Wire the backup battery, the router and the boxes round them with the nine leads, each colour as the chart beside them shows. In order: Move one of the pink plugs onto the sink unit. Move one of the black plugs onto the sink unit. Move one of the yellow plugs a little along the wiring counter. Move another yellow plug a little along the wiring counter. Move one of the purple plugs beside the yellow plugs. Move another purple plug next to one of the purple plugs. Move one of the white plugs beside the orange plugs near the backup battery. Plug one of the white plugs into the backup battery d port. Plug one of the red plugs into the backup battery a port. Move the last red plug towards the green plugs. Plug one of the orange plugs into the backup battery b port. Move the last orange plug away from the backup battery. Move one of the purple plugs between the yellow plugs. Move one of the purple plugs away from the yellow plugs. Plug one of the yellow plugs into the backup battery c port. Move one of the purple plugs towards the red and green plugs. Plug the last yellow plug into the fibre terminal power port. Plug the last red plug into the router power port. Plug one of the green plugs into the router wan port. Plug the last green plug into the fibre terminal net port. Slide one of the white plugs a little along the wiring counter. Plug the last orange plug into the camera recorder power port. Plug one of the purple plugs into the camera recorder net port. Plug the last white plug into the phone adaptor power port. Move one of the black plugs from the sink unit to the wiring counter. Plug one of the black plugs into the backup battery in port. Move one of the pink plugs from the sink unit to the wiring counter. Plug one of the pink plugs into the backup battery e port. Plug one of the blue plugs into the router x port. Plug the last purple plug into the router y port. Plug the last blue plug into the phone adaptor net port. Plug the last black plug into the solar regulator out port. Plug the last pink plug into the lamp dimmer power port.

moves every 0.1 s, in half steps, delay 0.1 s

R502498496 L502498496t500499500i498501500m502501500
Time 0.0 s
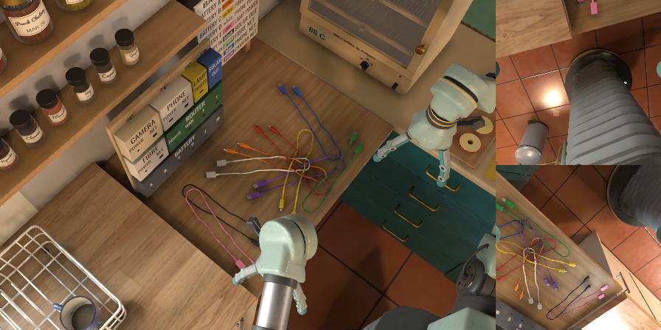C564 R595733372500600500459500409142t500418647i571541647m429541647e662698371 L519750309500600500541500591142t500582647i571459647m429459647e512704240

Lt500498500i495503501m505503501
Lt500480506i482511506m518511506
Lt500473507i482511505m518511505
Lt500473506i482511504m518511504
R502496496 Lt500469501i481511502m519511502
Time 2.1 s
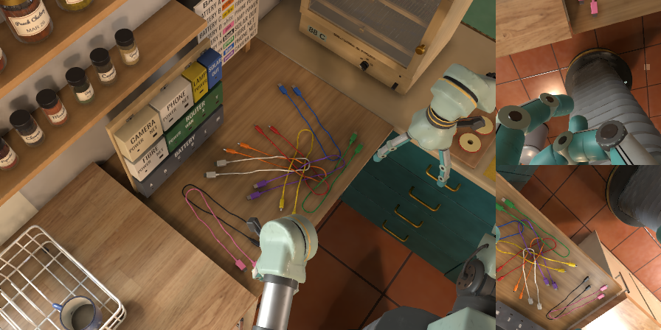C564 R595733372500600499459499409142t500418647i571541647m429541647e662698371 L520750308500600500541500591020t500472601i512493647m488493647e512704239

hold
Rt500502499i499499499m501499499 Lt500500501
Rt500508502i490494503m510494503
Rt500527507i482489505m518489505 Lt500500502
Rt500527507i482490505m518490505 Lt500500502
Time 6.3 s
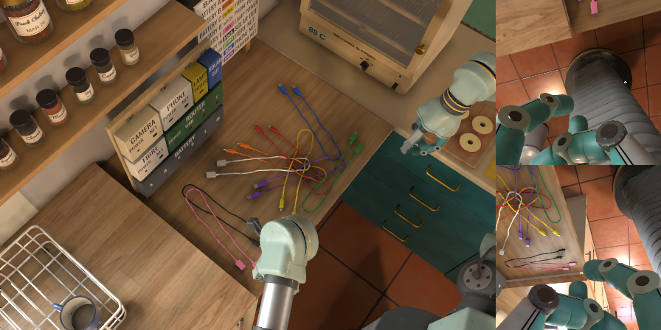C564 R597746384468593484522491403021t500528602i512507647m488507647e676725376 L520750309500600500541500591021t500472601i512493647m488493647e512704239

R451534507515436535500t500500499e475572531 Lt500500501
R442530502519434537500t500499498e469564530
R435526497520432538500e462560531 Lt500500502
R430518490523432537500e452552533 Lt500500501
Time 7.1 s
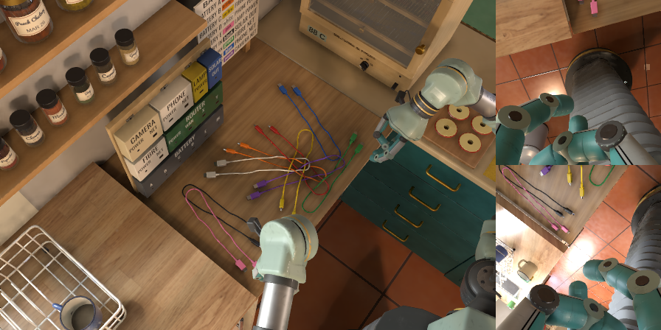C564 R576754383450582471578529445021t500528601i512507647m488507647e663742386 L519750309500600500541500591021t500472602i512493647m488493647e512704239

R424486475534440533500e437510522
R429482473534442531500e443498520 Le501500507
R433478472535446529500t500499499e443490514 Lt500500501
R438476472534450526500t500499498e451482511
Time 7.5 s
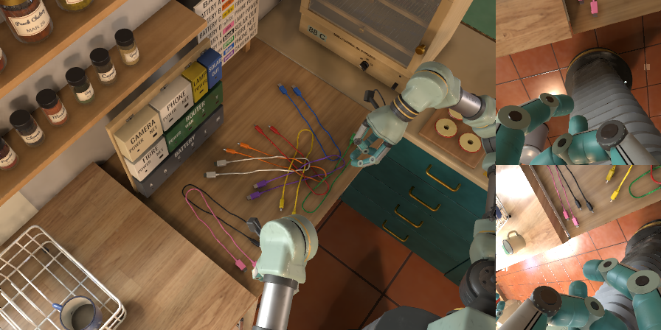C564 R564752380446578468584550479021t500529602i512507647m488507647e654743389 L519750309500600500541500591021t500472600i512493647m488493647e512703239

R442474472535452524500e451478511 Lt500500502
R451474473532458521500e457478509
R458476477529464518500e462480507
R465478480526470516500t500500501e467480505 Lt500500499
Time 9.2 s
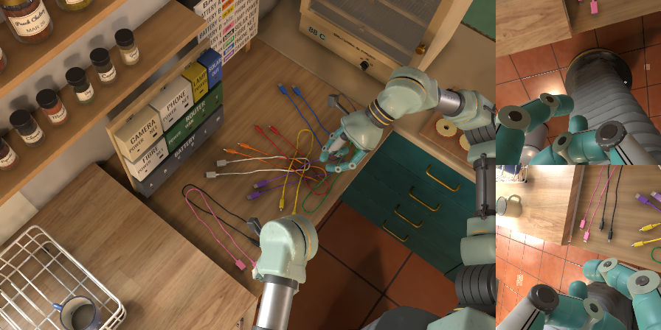C564 R549745373443576471568564535021t500528601i512507647m488507647e644736391 L520750309500600500541500591021t500472601i512493647m488493647e512704240

B525478480
Rt500500499 Lt500500501 B534469472
Rt500499498 B541462465
R501502509 Lt500500502 B546457461
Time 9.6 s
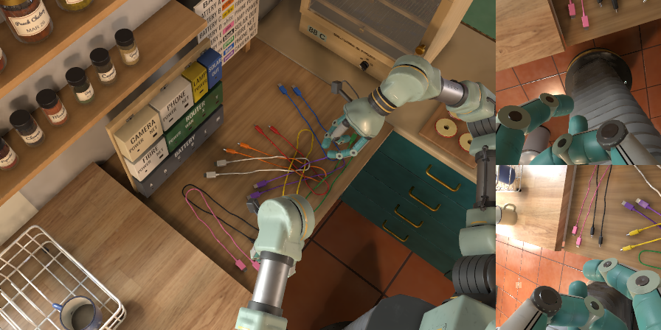C564 R551745389441577474570564531021t500529602i512507647m488507647e647736404 L518750326500600501546499589021t500472601i512493647m488493647e505704263

R506498500500498500500 Lt500500501 B549455459
B550454458
Rt500500501 Lt500500499 B548455459
Lt500501498 B544458462
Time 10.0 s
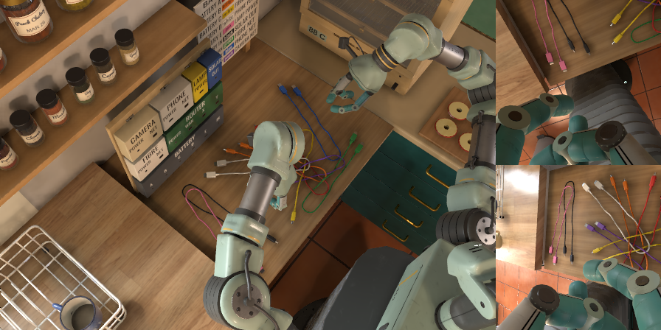C564 R558746422439577481573564523021t500528601i512507647m488507647e655736424 L517750363500600500556500583021t500472602i512493647m488493647e497704300

Rt500501502 B539464467
Lt500500499 B531472474
B522481482
Rt500500499 Lt500500501 B511490491
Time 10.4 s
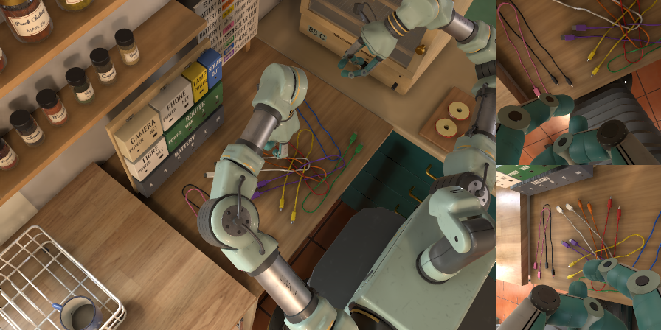C564 R566746445437577485575564516021t500528603i512507647m488507647e662735437 L520750390500600500563500578020t500472601i512493647m488493647e494703325

Rt500499498
Lt500500502
hold
hold
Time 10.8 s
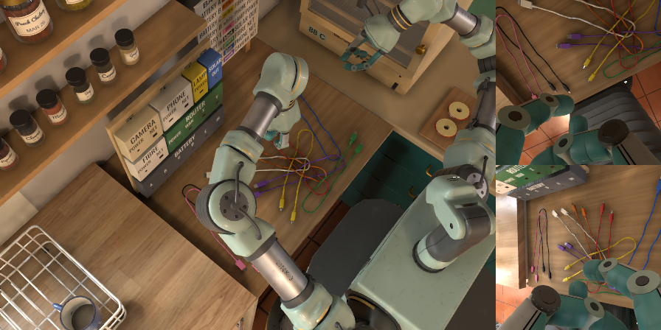C564 R567745445437577487575564516021t500528601i512507647m488507647e662735438 L521749391500600501564499577020t500472602i512493647m488493647e494703326

Rt500500501 Lt500500499
Lt500500498
Rt500501502 Lt500500498
hold
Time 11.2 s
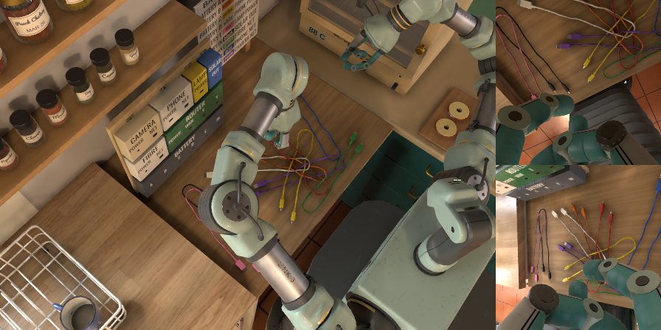C564 R566746447437577486575564516021t500528602i512507647m488507647e662736438 L521750393500600500564500577020t500472601i512493647m488493647e495704327

hold
Rt500500499 Lt500500501
Rt500499498
R500498500 Lt500500502
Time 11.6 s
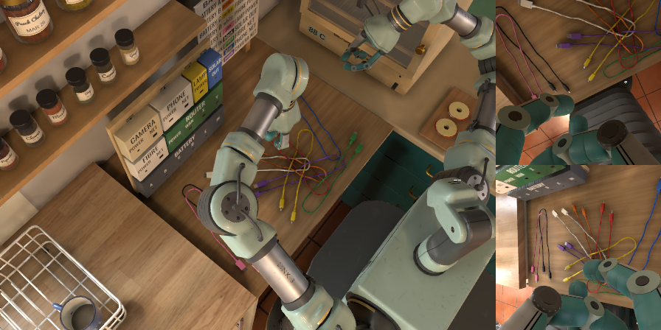C564 R566745446437577487575564516021t500529602i512507647m488507647e662735438 L521750391500600500564500577021t500472601i512493647m488493647e495704327

R500498498
E512500
Rt500501501 Lt500500499 E538499
Lt500500498 E573498
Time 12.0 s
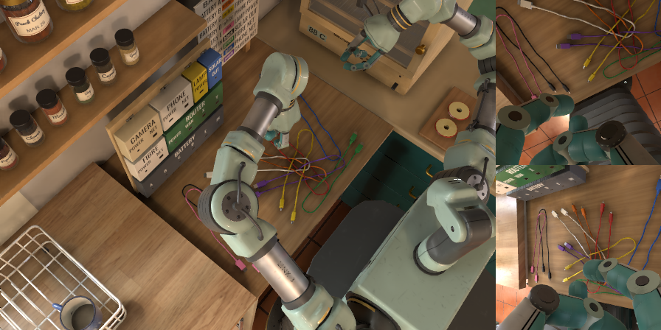C564 R567746446437577486575564516021t500528601i512507647m488507647e662735438 L521750392500600500564500577020t500472603i512493647m488493647e495704327

E605497
Rt500500501 E623496
E623496
Rt500500499 Lt500500501 E603497
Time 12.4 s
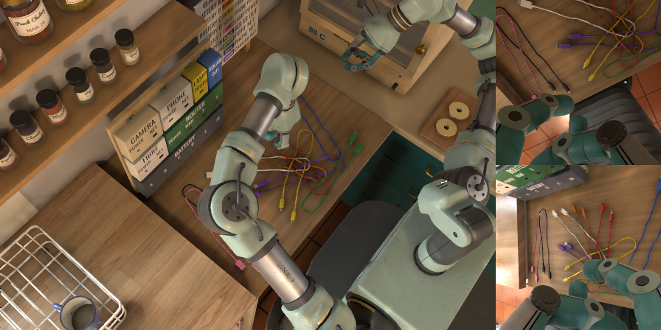C564 R566745446437577487575564516021t500528602i512507647m488507647e662735438 L521750392500600500564500577021t500472601i512493647m488493647e495704327

Rt500500498 E568498
Lt500500502
hold
Rt500500501
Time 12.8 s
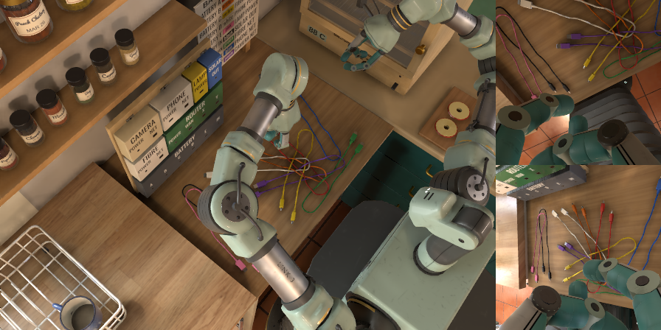C564 R566745446437577486575564516021t500528601i512507647m488507647e662736438 L521750392500600500564500577021t500472602i512493647m488493647e495704327

Lt500500499
Rt500500502 Lt500500498
hold
R500498494 L500498494
R499510490502502499500 L493498485502496499500
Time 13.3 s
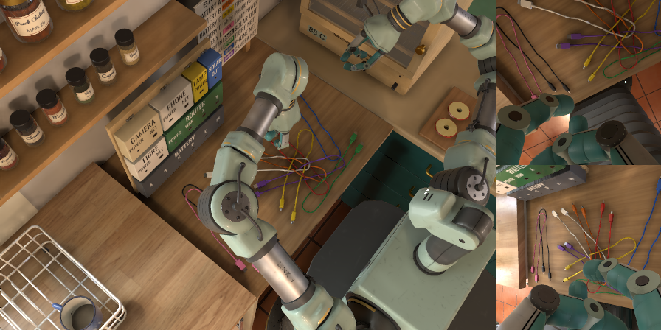C564 R567745446437577486575564516021t500528603i512507647m488507647e662736438 L521750392500600500564500577021t500472601i512493647m488493647e495704327

R500528482502506496500t500500499 L481500471505490496500t500500501
R499560467502514493500t500499498 L462502448510480494500
R496590451501520489500 L441506427515472490500t500500502
R494614440501526486500t500500499 L426508408519464489500t500500501
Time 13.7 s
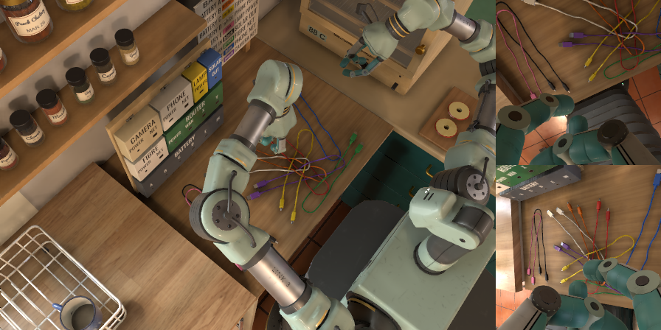C564 R566754443439579491578562512021t500528601i512507647m488507647e664738437 L516750386503600505557495582021t500472602i512493647m488493647e487706320

R493626435501528483500 L414510400522460486500
R494632434501530483500t500500501 L409512398524458488500t500500499
R494634434501530483500t500500501 L407512398524456488500t500500498
R497636434500530484500 L408512400524456491500
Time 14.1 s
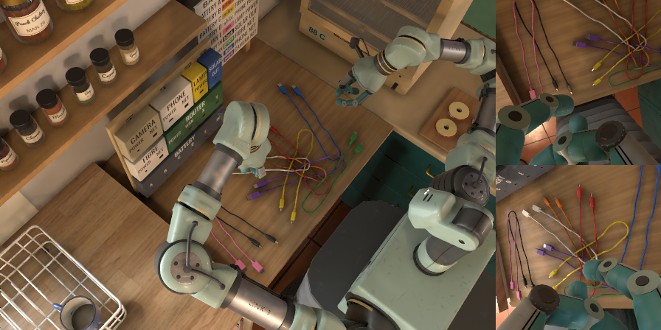C564 R565775433446584501584554499021t500528601i512507647m488507647e665742437 L502752371507598519536480591021t500472602i512493647m488493647e472714298

R497636434499530483500t500500501 L406512401525456492500
R496632436497530484500e445514525 L404512401525458495500
R495622439497528484500t500500499e432516531 L404512401525458495500t500500501
R496598451497522487500t500500498 L402512402526458497500
